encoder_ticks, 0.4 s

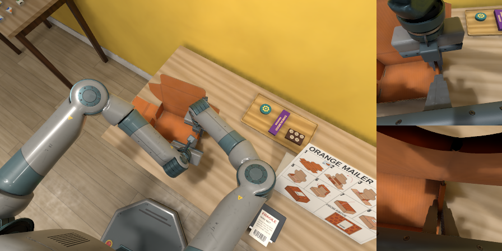R joints 86 21 -108 79 89 -71 59, 677 -112 42, 0 -1 -100, 0 -100 1, 9. L joints 97 -6 -119 102 53 -76 121, 606 -118 114, 61 1 -79, 1 -100 -1, 0. Torso joints 744. Base. Camera 347 -247 1042, 32 19 -93, 42 -91 -4
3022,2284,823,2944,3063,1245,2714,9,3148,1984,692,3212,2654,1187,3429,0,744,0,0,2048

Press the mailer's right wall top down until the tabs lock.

3026,2283,812,2943,3071,1255,2713,0,3119,1985,666,3203,2618,1201,3444,0,746,0,0,2048
